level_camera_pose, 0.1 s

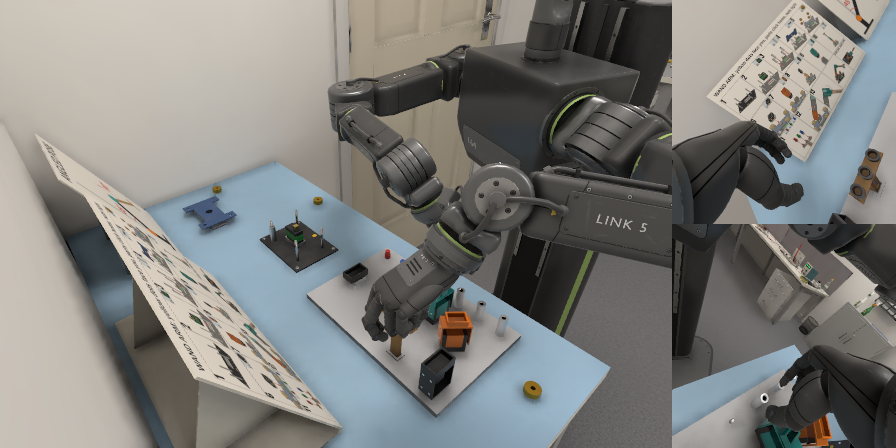R 190 465 529, 2 100 3, 90 0 -43, 17, tips 12 19 104, 13 60 105, 6 37 62, -8 34 55, -18 32 50. L 62 404 350, 0 100 0, 96 0 28, 33, tips 13 -16 104, 20 -62 105, 6 -62 106, -8 -34 55, -18 -33 50. Base. Camera 557, -2 57 82, 100 4 0
R547616382502600503590500457017t500500500i500500500m500500500r500500500l500500500 L516601338500600500596500528033t500500500i500500500m500500500r500500500l500500500 B500500500

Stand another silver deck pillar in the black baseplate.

R550619381501600500593499464017r500500499 L515601338l501500499
